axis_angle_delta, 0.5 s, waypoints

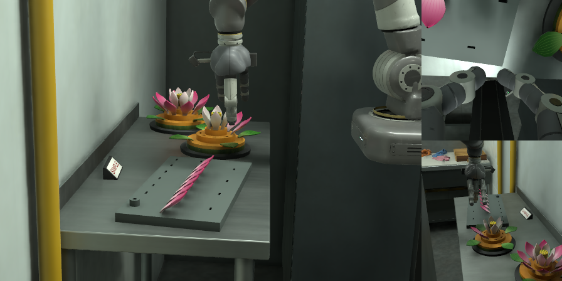R 481 17 155, -6 -5 -100, -4 -100 5, 13, tips 0 -19 176, 30 125 157, 0 17 179, -30 124 157. Base. Camera 497 1747 527, 2 -97 -25, -100 -3 2

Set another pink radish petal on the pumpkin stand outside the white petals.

position: 2.3 14.4 -1.0; rotation: -0.44 0.12 0.89 33.2; thumb: 0.0 0.0 0.0; index: 0.0 -0.1 0.0; middle: 0.0 -0.1 0.0; ring: 0.0 0.0 0.0
base: 0.0 0.0 0.0
